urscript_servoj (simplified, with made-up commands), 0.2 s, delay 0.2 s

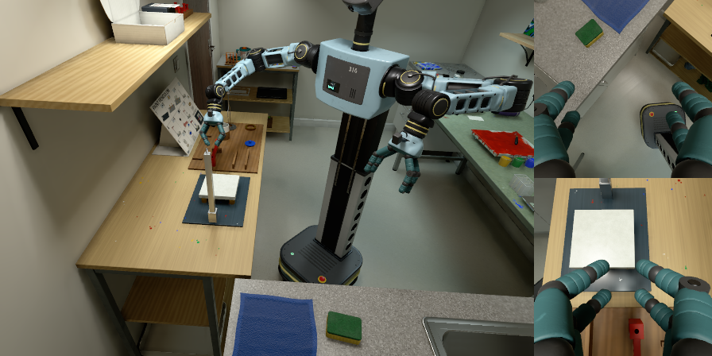R joints 25 74 -41 96 -82 46 -131, 515 -344 189, 43 43 -80, 71 -70 0, 26, tips 19 -21 131, 19 21 131, -19 21 131, -19 -21 131. L joints 59 109 -51 131 -86 67 -68, 402 389 374, 42 -3 -91, -9 -100 0, 99, tips 19 58 131, 19 -57 131, -19 -58 131, -19 58 131. Torso joints 925. Base. Camera 1132 662 886, -55 -58 -60, -74 67 4
right: servoj([0.4375, 1.2989, -0.7106, 1.6730, -1.4288, 0.8029, -2.2881])
right: rq_move(195)
right: set_thumb([0.019, -0.021, 0.131])
right: set_index([0.019, 0.021, 0.131])
right: set_middle([-0.019, 0.021, 0.131])
right: set_ring([-0.019, -0.021, 0.131])
left: servoj([1.0351, 1.9021, -0.8935, 2.2892, -1.5018, 1.1757, -1.1824])
left: rq_move(29)
left: set_thumb([0.019, 0.058, 0.131])
left: set_index([0.019, -0.057, 0.131])
left: set_middle([-0.019, -0.058, 0.131])
left: set_ring([-0.019, 0.058, 0.131])
set_torso([0.925])
set_base([0.000, 0.000, 0.0000])

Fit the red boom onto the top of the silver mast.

right: servoj([0.3901, 1.3568, -0.7736, 1.5588, -1.4986, 0.9142, -2.3558])
right: rq_move(194)
right: set_thumb([0.019, -0.022, 0.131])
right: set_ring([-0.019, -0.022, 0.131])
left: servoj([1.0352, 1.9012, -0.8923, 2.2887, -1.5014, 1.1774, -1.1820])
left: rq_move(27)
left: set_index([0.019, -0.058, 0.131])
set_base([0.000, 0.000, -0.0001])
